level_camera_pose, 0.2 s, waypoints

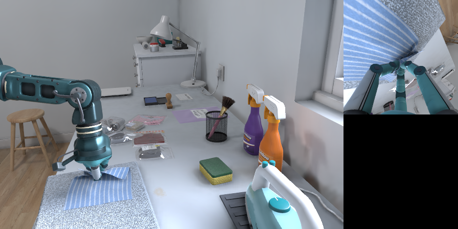R -224 401 683, -12 87 48, -22 -50 84, 0, tips 0 -10 153, 5 3 155, -5 3 154. Camera 453, -1 34 94, 100 4 0
R444600421488587548478450584000t500500500i500500500m500500500

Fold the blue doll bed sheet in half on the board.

R446602413488588546478452585052t500532478i459477458m540477458
